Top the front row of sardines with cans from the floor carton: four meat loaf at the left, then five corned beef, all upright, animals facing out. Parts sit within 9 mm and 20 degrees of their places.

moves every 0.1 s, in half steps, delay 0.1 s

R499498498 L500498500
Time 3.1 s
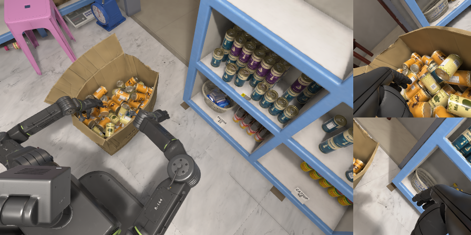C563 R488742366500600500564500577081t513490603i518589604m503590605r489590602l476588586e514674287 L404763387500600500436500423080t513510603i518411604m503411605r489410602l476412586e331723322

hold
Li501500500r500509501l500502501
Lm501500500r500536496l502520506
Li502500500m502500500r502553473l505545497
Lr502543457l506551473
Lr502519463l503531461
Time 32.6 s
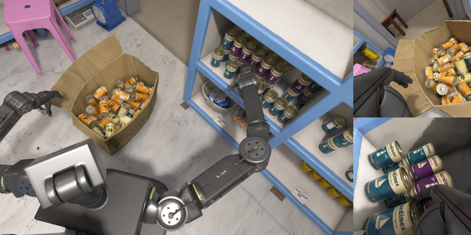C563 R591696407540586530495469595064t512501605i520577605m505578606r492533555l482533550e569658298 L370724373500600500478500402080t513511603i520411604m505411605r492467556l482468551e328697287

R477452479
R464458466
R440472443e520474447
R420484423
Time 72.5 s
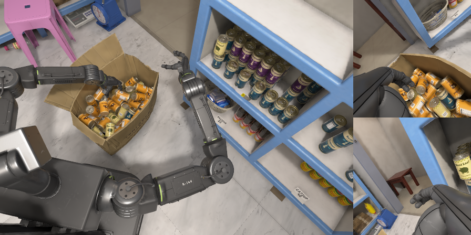C563 R501670402423534554557500582072t512497604i520582605m506582605r491534555l482533550e543683292 L430740400487598486428481434062t513496605i520421606m505423605r492466555l482467550e352673363

L457638444477568501500t500504499m500498500r500500501l500500501e488588493
L454632446478566500500
L454626451479562501500
L460630459484552501500
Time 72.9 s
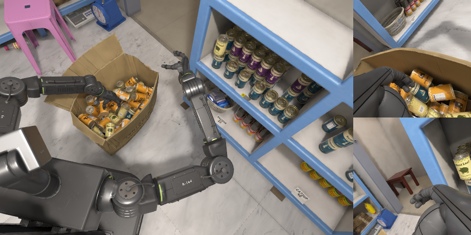C563 R501670402423534554557500582072t512497604i520582605m506582605r491534555l482533550e543684292 L423763391479596479409474469065t513499605i520422606m505421605r492466556l482467550e350688361

L470630467488540500500
L482596479493524500500
L489552490
hold
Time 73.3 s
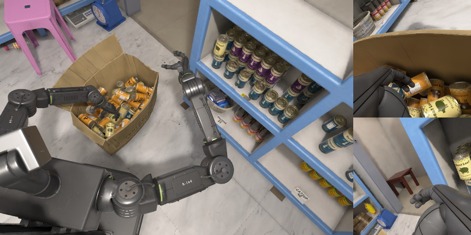C563 R501670402423534554557500582072t512497604i520582605m506582605r491534555l482533550e543684292 L418783386474594477404472492066t513500604i520422606m505421605r492466556l482467551e353700358

hold
L500498500
hold
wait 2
L502498499
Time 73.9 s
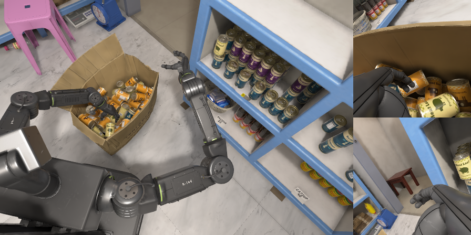C563 R501670402423534554557500582072t512497604i520582605m506582605r491534555l482533550e543684292 L418783386474594478404472492066t513500604i520422606m505421605r492466556l482467551e354700358

hold
hold
L503528501499502498500e519516497
L503558501
L500588500499502498500
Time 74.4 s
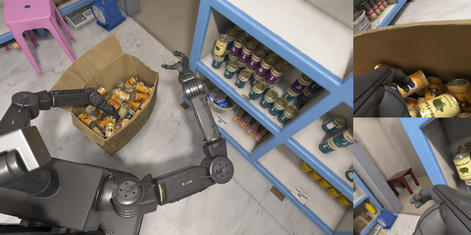C563 R501670402423534554557500582072t512497604i520582605m506582605r491534555l482533550e543683292 L418787386475594477404472493066t513500604i520422606m505421605r492466556l482467551e356703358

L494596499499502498500
L490586495
L487568494t500496500i500501500m500503500
L487552494t500494500i500503500m500505500
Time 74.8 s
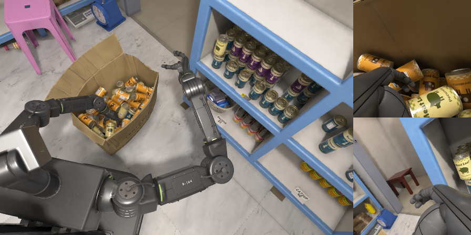C563 R501670402423534554557500582072t512497604i520582605m506582605r491534555l482533550e543683292 L417802385475594476404473494065t513499604i520422606m505422605r492466556l482467551e363713354

L488540496t500494500i500503500
L492526495t500495500i500504500m500505500
Lt500499500i500504500m500505500
Lm500505500
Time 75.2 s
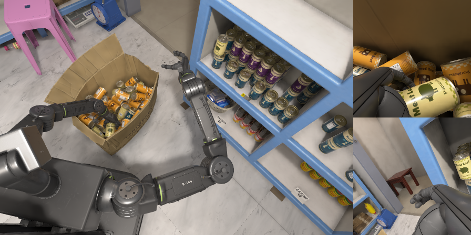C563 R501670402423534554557500582072t512497604i520582605m506582605r491534555l482533550e543683292 L416808385475594477404473494054t513494604i520427606m505428605r492466556l482467551e364716352

Lt500501500i500504500m500505500
Li500504500m500505500
Li500504500m500505500
Li500504500m501500500
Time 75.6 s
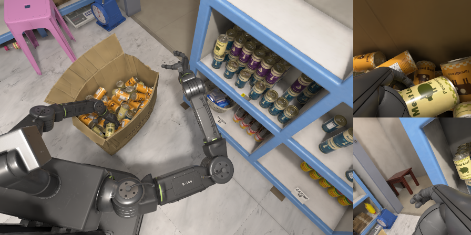C563 R501670402423534554557500582072t512497604i520582605m506582605r491534555l482533550e543683292 L416808385475594477404473494050t513495604i520431606m505433606r492466556l482467551e364717352

Li500505500
Lt500493500i500502499m500504499l500500499
L500496500t501479498i499508498m499511497r500500498l500500498
L504482502t502467494i499515497m499516495l501500498
L509464503t502464492i499517497m500517495r500500497l501500498
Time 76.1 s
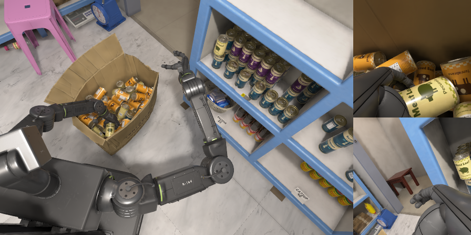C563 R501670402423534554557500582072t512497604i520582605m506582605r491534555l482533550e543683292 L416808385475594477404473494046t513493604i520433605m505435605r492466555l482467549e364716352

L513444506t503464491i499519497m500518495l501500498e482462521
L515424505r500500498e473448524
L512382504r500500498l500500498e454424532
L508344502i497520496m499518494r500500498l500500498e444404536
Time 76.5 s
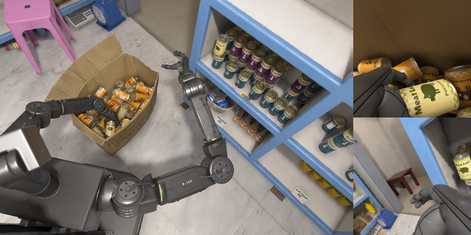C563 R501670402423534554557500582072t512497604i520582605m506582605r491534555l482533550e543684292 L418798386475594477404473494045t512491604i521433605m505435605r492466552l483467547e359708356

L503330501e440398529
L502334499r500500498l500500498e452406521
L500336500e459408514
L500332500e465414508
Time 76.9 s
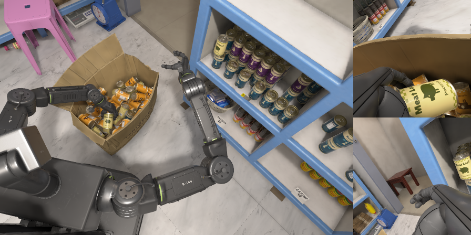C563 R501670402423534554557500582072t512497604i520582605m506582605r491534555l482533550e543684292 L419771386475594478404473494045t513491605i519433605m505435605r492467550l482467545e349691360

L500332500r500499498l500499499e469416503
L499338498e474422500
L499352498e481430500
L500372500e489442498
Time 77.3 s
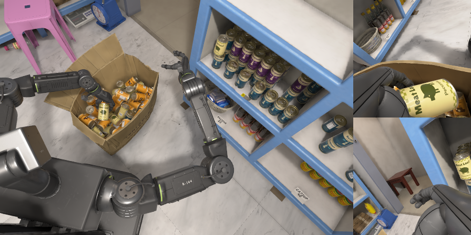C563 R501670402423534554557500582072t512497604i520582605m506582605r491534555l482533550e543684292 L419744386475594478404473494045t513491605i519433605m504435605r492466548l482466543e344677360

L500414500r499499499l500499499e497462499
L500454500e503480501
hold
hold
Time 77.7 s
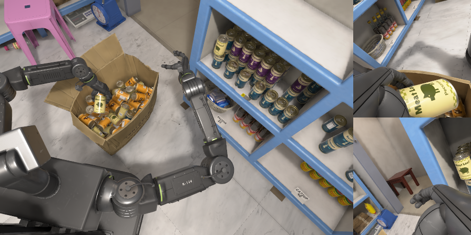C563 R501670402423534554557500582072t512497604i520582605m506582605r491534555l482533550e543683292 L419730386475594477404473494045t513491605i519433605m504435605r491465547l482465543e343672360

hold
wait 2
L499500498
hold
hold
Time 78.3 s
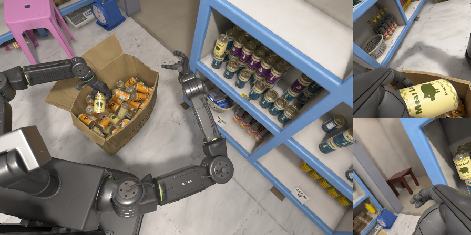C563 R501670402423534554557500582072t512497604i520582605m506582605r491534555l482533550e543684292 L419730386475594477404473494045t513491605i519433605m504435605r491465547l482465542e343672360

hold
R465514482487500501500t500499500i500501500m500501500 L518472498514500496500
R430530464474502505500 L539444498530502491500t502465491r500499500
R391546444461502506500 L561410499546502487500
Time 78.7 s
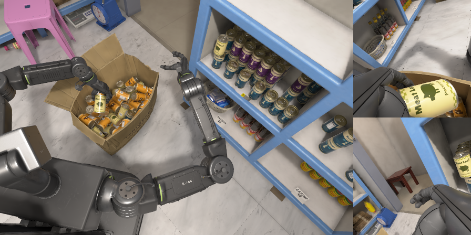C563 R496672399423537552557506582074t512496604i520582605m506583606r491534555l482533550e543684293 L421727386477596483403475493045t512491605i519433605m504435605r491465547l482465542e343670360

R371552433454502506500 L573392499554502484500e511432495
R362556425449502506500 L579378497560502483500e520424494
R359556421448502505500 L579374494560504483500e525420491
R369552425451500505500e472494561 L574378493556504483500
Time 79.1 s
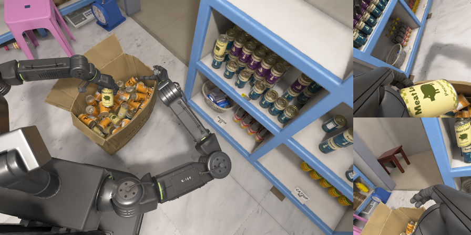C563 R474682387422546542558530576074t512496604i520583605m506583606r491534555l482533550e541684299 L434708387485598516402487488045t512491605i520433605m505435605r491464547l482465542e346658359

R386544433457500504500e473480558 L563392495548502486500
R425528453471500502500e483476537 L542426495531502489500
Re490484521 L521462496
L506486498506500498500
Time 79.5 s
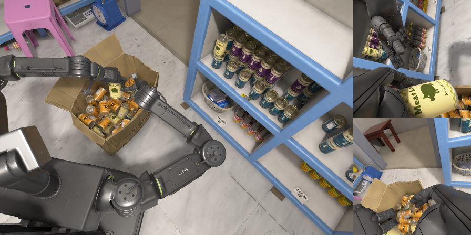C563 R459688378421552533558545568074t512496604i520583605m506583606r491534555l482533550e537681306 L443694387492592537401496487045t512491605i520433605m505435605r491464547l482465542e350649358

hold
hold
hold
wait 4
R477514508499494503500
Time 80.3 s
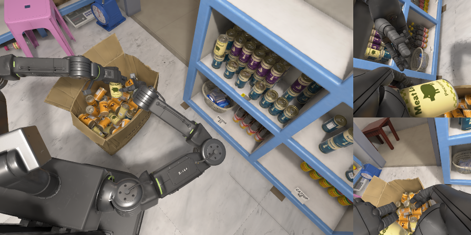C563 R459688378421552532558545568074t512496604i520583605m506583606r491534555l482533550e537681306 L443693387492592538401496487045t512491605i520433605m505435605r491464547l482465542e350649358

R453530516498490504500
R439540523
R437538521499494503500t500503500i500497500m500498500
R443534518t500505500i500495500m500496500
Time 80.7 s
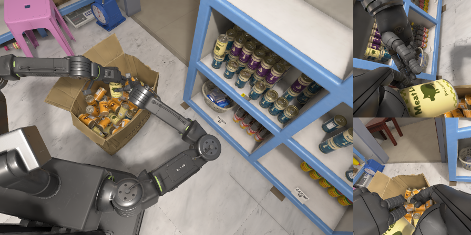C563 R450694381419551528553547570073t513497604i520582605m506583605r491534555l482533550e533684312 L443693387492592538401496487045t512491605i520433605m505435605r491464547l482465542e350649358

R452528514t500505500i500495500m500496500 L499498498
R468518509t500505500i500495500m500495500
Rt500505500i500495500m500495500
Rt500505500i500495500m500495500 L499498498
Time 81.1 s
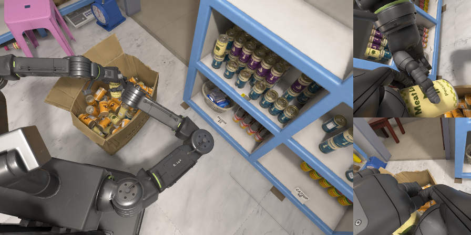C563 R444697383418550527553547571060t513503604i520575605m506576605r491534555l482533550e529687317 L443693387492592538401496487045t512491605i520433605m505435605r491464547l482465542e350649358

Rt500505500i500495500m500495500
Rt500505500i500495500m500495500
Rt500504500i500499500m500495500
Rt500499500m500499500
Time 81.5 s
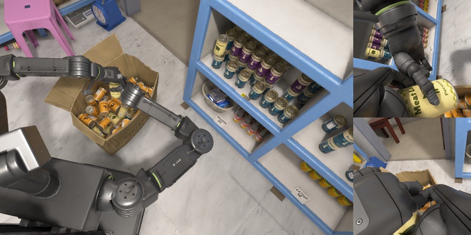C563 R444697384418550528553547570052t513507604i520571605m506572606r491534555l482533550e528687317 L443693387492592538401496487045t512491605i520433605m505435605r491464547l482465542e350649358

Rt501513499i500494500m500494499r500500499l500500499
Rt502526496i499487499m499488498r500500497l500500498
Rt503535491i499482497m499483495l501500498 Lt502473495i499515498m500514497
Rl501500498 Lt500491499i499505499m500505499
Rt503535490i498480497m500481495r500500498l501500498 Lt500501500i500499500m500499500
Ri498481497r500500498 Lt500501500i500499500
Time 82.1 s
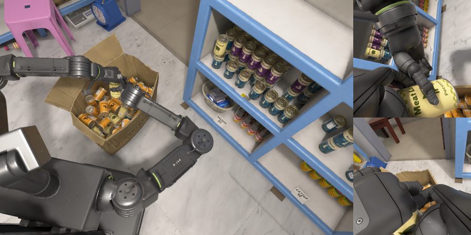C563 R444697384418550528553547571047t513510605i520570605m505571605r491534553l482533548e528687317 L443693387492592538401496487046t512492604i520432605m505434606r491464547l482465542e350649358

Rr500500498l500500498 Lt500501500i500498500m500498500
Lt500501500i500498500m500498500
Rm499482496r500500498l500500498 Lt501504500i500495500m500494500r500501501l500500501
Lt501506500i500493500m500492500
Lt501503500i500495500r500501505l500501503
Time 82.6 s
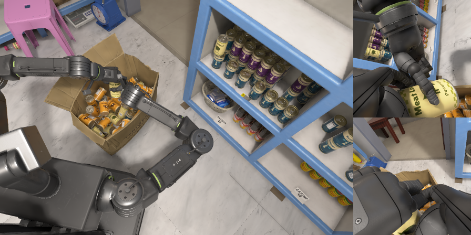C563 R444697384418550528553547570047t512510605i520570605m505571605r492534550l482533545e528687317 L443693387492592538401496487056t512496604i520427605m505429606r492465547l482465543e350649358

Rr500501498l500501499 Lr500501504l501502505
Lt500499500
Lm501499500r500501503l500500503
Li500498500l500500501
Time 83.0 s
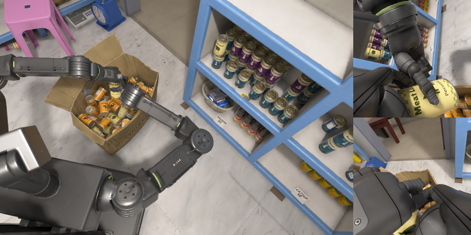C563 R444697384418550528553547570047t512510605i519570605m505571605r492535548l482534544e528687317 L443693387492592538401496487061t513498604i520425606m505424606r492466552l482467548e350649358

L497498499i500497500l500500501
Lr500500502l500500501
hold
L498490501i500498499
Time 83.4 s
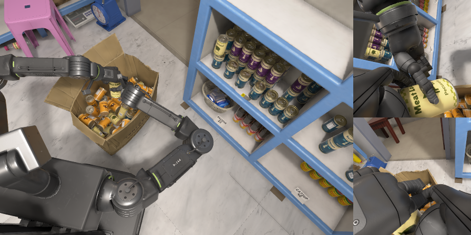C563 R444697384418550528553547570047t512510605i519570605m505571605r492535548l482534544e528687317 L443693387492592538401496487061t513498604i520424606m506424606r492467555l482467549e350649358

L499450513l501500501
L496406527500498500500i500498499
L487390539496490498500i500501500
R502498499 L475412549492480498500
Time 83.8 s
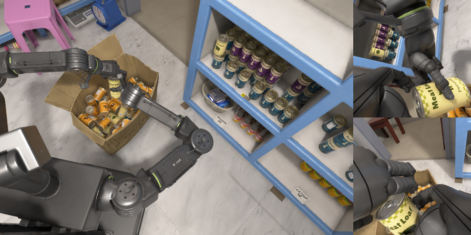C563 R444697383418550528553547570047t512510605i519570605m505571605r492535548l482534544e528687317 L442682391491592537401496486062t513498604i520423605m506424606r492467555l482467550e350646356

R506498501500502500500 L457478551486466497500
R518496505502506499500 L442548551481452496500e479516501
R546492516505512497500 L427604549476440496500e467534504
R576488525509520496500 L418632550473432496500e466542505
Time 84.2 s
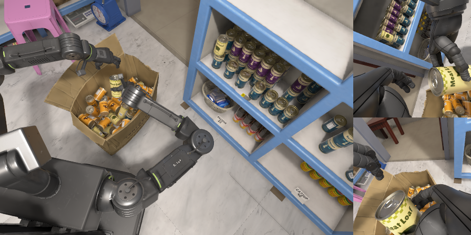C563 R447697385419551530555547569047t512510605i519570605m505571605r492535548l482534544e530687316 L433685400486596524408496462061t513498604i520424605m506424606r492467555l482467550e348647356

R600484533511526495500 L413644549471426495500e469550508
R616482537513532494500 L410650548469424496500
R629478538515534493500e534484452 L413644546471426495500
R640478541516538492500e533486451 L419636540472430497500
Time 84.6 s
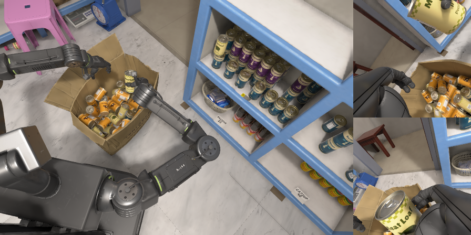C563 R466695391427550547567540562047t512510605i519570605m505571605r492535548l482534544e535685308 L418710408483599499432488428061t513498604i520424605m506424606r492467555l482467550e343656358

R651474543518540491500e531490449 L427622535476438496500
R660474542518542491500e524492456 L437606528479446497500
R666472541519544493500t502535490r500501499l500501499e522492457 L459570517487464499500
R671470537521546491500e518494462 L479534509
